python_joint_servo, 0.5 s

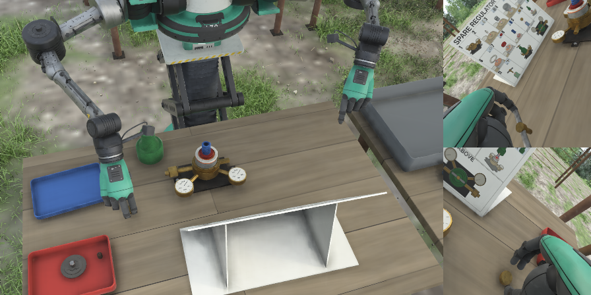R joints 87 69 -87 95 66 -51 34, 589 -351 40, -1 1 -100, 100 0 -1, 34, tips 14 23 125, 24 71 126, 7 71 126, -10 40 66, -21 39 60. L joints 74 78 -57 110 92 -64 -5, 504 288 142, -1 0 -100, -82 58 1, 43, tips 15 -8 125, 15 -85 125, 6 -45 63, -10 -43 56, -22 -42 51. Torso joints 225. Base. Camera 1217 -322 982, -61 21 -76, 29 96 4
right.servo_j([1.525, 1.212, -1.518, 1.665, 1.154, -0.887, 0.594])
right.gripper.move(0.034)
right.move_thumb(0.014, 0.023, 0.125)
right.move_index(0.024, 0.071, 0.126)
right.move_middle(0.007, 0.071, 0.126)
right.move_ring(-0.010, 0.040, 0.066)
right.move_little(-0.021, 0.039, 0.060)
left.servo_j([1.296, 1.360, -1.000, 1.927, 1.597, -1.110, -0.079])
left.gripper.move(0.043)
left.move_thumb(0.015, -0.008, 0.125)
left.move_index(0.015, -0.085, 0.125)
left.move_middle(0.006, -0.045, 0.063)
left.move_ring(-0.010, -0.043, 0.056)
left.move_little(-0.022, -0.042, 0.051)
torso.move(0.225)
base.move(0.000, 0.000, 0.000)

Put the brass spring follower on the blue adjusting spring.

right.servo_j([1.478, 1.196, -1.531, 1.649, 1.111, -0.835, 0.624])
right.gripper.move(0.033)
right.move_thumb(0.015, 0.023, 0.125)
left.servo_j([1.297, 1.359, -1.000, 1.927, 1.597, -1.111, -0.079])
left.gripper.move(0.028)
left.move_thumb(0.016, -0.021, 0.124)
left.move_index(0.016, -0.073, 0.125)
left.move_ring(-0.011, -0.044, 0.055)
left.move_little(-0.021, -0.041, 0.051)
